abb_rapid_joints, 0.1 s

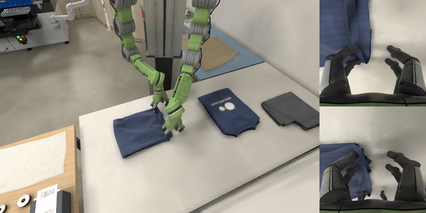R joints -41 -18 11 101 148 106 71, 304 6 30, 7 10 -99, -44 90 6, 65, tips 18 -41 146, 18 41 146, -18 41 147, -18 -41 146. L joints -15 -1 46 36 35 -107 -15, 473 86 30, -12 2 -99, -43 90 7, 65, tips 18 40 147, 18 -41 147, -18 -42 147, -18 41 147. Torso joints 838. Base. Camera 920 46 817, -63 -5 -78, -7 100 -1
T_ROB_R: MoveAbsJ [-40.7,-17.6,10.7,101.2,148.4,106.0,71.2], vmax, fine, tool0;
T_ROB_R: g_MoveTo 65.5;
T_ROB_R: Set_thumb [18.5,-40.9,146.3];
T_ROB_R: Set_index [18.4,40.6,146.5];
T_ROB_R: Set_middle [-18.4,40.7,146.7];
T_ROB_R: Set_ring [-18.4,-41.1,146.5];
T_ROB_L: MoveAbsJ [-15.4,-1.0,45.9,36.4,34.8,-106.8,-15.3], vmax, fine, tool0;
T_ROB_L: g_MoveTo 65.2;
T_ROB_L: Set_thumb [18.3,40.4,147.1];
T_ROB_L: Set_index [18.4,-40.8,146.8];
T_ROB_L: Set_middle [-18.4,-41.7,146.8];
T_ROB_L: Set_ring [-18.4,40.6,147.0];
Set_torso [838.1];
Set_base [0.0,0.0,0.0];

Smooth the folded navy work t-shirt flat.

T_ROB_R: MoveAbsJ [-42.7,-17.0,10.6,100.7,148.5,105.8,73.2], vmax, fine, tool0;
T_ROB_R: g_MoveTo 65.3;
T_ROB_R: Set_thumb [18.4,-40.2,146.4];
T_ROB_R: Set_index [18.4,41.0,146.5];
T_ROB_R: Set_middle [-18.4,40.2,146.7];
T_ROB_R: Set_ring [-18.4,-40.4,146.5];
T_ROB_L: MoveAbsJ [-14.4,-3.0,47.1,37.6,34.9,-107.4,-16.0], vmax, fine, tool0;
T_ROB_L: g_MoveTo 65.6;
T_ROB_L: Set_thumb [18.3,40.1,147.1];
T_ROB_L: Set_index [18.4,-41.0,146.8];
T_ROB_L: Set_middle [-18.4,-40.5,146.8];
T_ROB_L: Set_ring [-18.4,40.4,147.0];
Set_base [-0.1,0.2,0.0];
